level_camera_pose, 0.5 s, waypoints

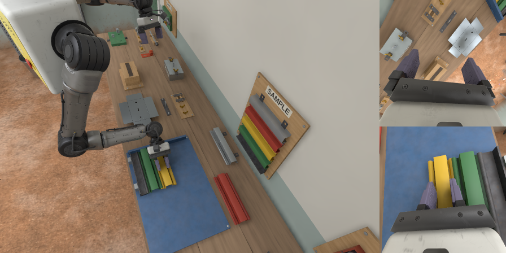R -76 880 479, 29 60 -75, -93 -1 -36, 31. L -162 579 1045, 23 92 -32, -62 -11 -78, 94. Base. Camera 920, 4 77 63, 100 -5 0
R481720370529560425407499464031 L460645511523592468438489422094 B500500500

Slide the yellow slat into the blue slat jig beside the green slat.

R481720371529560425407500464046
